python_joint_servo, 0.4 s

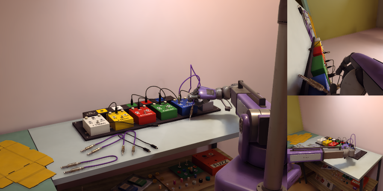R joints 53 81 172 81 -86 -133, 619 -398 81, 78 12 -61, 32 77 55, 9, tips 18 28 104, 18 68 105, 6 36 87, -8 31 78, -18 32 70. Torso joints 573. Base. Camera -401 1165 797, 61 -71 -34, -76 -65 -2
arm.servo_j([0.929, 1.414, 0.172, 1.421, -1.508, -2.330])
arm.gripper.move(0.009)
arm.move_thumb(0.018, 0.028, 0.104)
arm.move_index(0.018, 0.068, 0.105)
arm.move_middle(0.006, 0.036, 0.087)
arm.move_ring(-0.008, 0.031, 0.078)
arm.move_little(-0.018, 0.032, 0.070)
torso.move(0.573)
base.move(0.000, 0.000, 0.000)

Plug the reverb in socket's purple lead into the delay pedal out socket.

arm.servo_j([0.934, 1.401, 0.184, 1.435, -1.553, -2.315])
arm.move_thumb(0.017, 0.027, 0.104)
arm.move_index(0.017, 0.068, 0.105)
arm.move_ring(-0.008, 0.031, 0.077)
